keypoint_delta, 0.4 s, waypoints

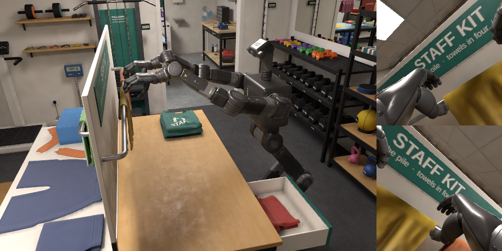R -315 481 1532, -60 79 -12, -77 -61 -16, 52, tips 15 14 124, 21 80 125, 4 80 125, -13 81 121, -27 83 109. L -274 479 1323, -60 79 -12, 77 62 16, 52, tips 15 -14 124, 21 -80 126, 4 -81 125, -12 -81 121, -27 -83 109. Base. Camera 1837, -2 44 90, 100 3 0

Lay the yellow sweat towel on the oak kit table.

R467545493496497498503503500t500500500i500500500m500500500r500500500l500500500 L465546496503503501496497499t500501500i500500500m500500500r500500500l500500500 B500500500
